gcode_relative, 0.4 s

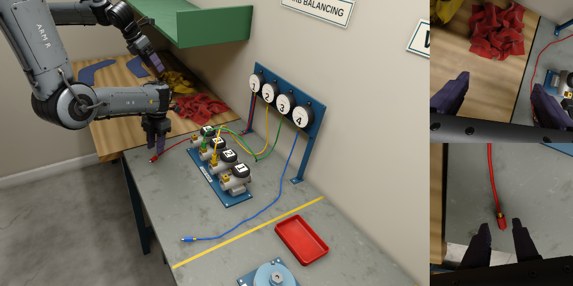R 286 -82 874, -14 -8 -99, 46 -89 1, 34. L 384 164 1069, 44 -11 -89, 12 -98 18, 94. Base. Camera 92 -834 1506, 39 67 -63, 88 -47 4

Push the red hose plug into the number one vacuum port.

T1 G91 G1 X-5.7 Y-2.0 Z-34.7 A0.3 B0.4 C0.3 S34.2
